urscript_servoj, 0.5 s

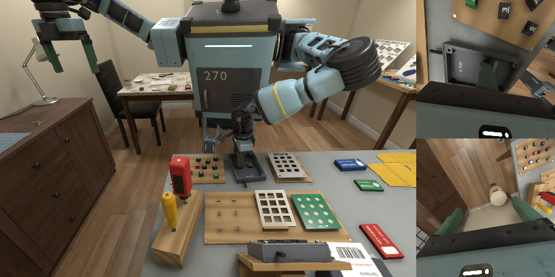R joints 1 126 25 102 125 -88 24, 407 -414 401, 0 0 -100, 0 100 0, 110. L joints 109 16 -128 121 70 -58 -143, 304 74 25, 0 0 -100, -96 -29 0, 0. Torso joints 477. Base. Camera 901 62 510, -83 -16 -53, -17 98 -3
servoj([0.0250, 2.1919, 0.4283, 1.7760, 2.1753, -1.5391, 0.4138]) # right
rq_move(0) # right
servoj([1.8985, 0.2835, -2.2283, 2.1099, 1.2278, -1.0087, -2.4978]) # left
rq_move(255) # left
set_torso([0.477])
set_base([0.000, 0.000, 0.0000])

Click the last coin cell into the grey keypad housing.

servoj([0.0218, 2.1934, 0.4292, 1.7728, 2.1759, -1.5385, 0.4121]) # right
servoj([1.8744, 0.2756, -2.2397, 2.0884, 1.2068, -1.0000, -2.4964]) # left
